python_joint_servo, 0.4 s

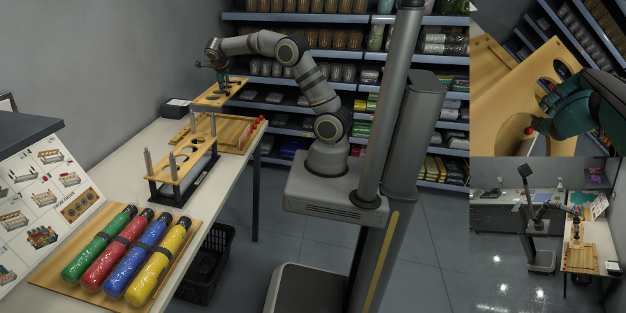R joints 16 29 -4 73 -36 69 82, 517 -253 1095, 0 -1 -100, -1 -100 1, 7, tips 13 28 104, 18 47 106, 4 47 105. Torso joints 580. Base. Camera 75 965 1524, 27 -82 -51, -95 -30 -2
arm.servo_j([0.272, 0.511, -0.066, 1.265, -0.628, 1.208, 1.440])
arm.gripper.move(0.007)
arm.move_thumb(0.013, 0.028, 0.104)
arm.move_index(0.018, 0.047, 0.106)
arm.move_middle(0.004, 0.047, 0.105)
torso.move(0.580)
base.move(0.000, 0.000, 0.000)

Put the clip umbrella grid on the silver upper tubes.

arm.servo_j([0.047, 0.479, -0.029, 1.314, -0.659, 1.363, 1.662])
arm.gripper.move(0.000)
arm.move_thumb(0.014, 0.039, 0.101)
arm.move_index(0.017, 0.041, 0.103)
arm.move_middle(0.004, 0.043, 0.103)
